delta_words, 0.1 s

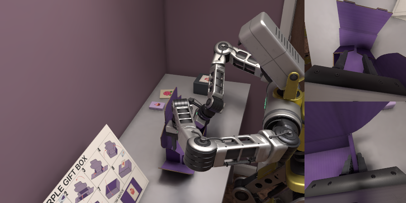R 107 935 1170, -52 80 29, 32 -12 94, 16. L 56 871 954, -1 100 0, -93 -1 38, 45. Base. Camera 960, -4 55 83, 100 7 0

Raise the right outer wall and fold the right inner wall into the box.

R down 8 tipnear 4 close 16 L left 14 up 19 near 36 tipaway 2 cw 17 tipleft 9 B500500500
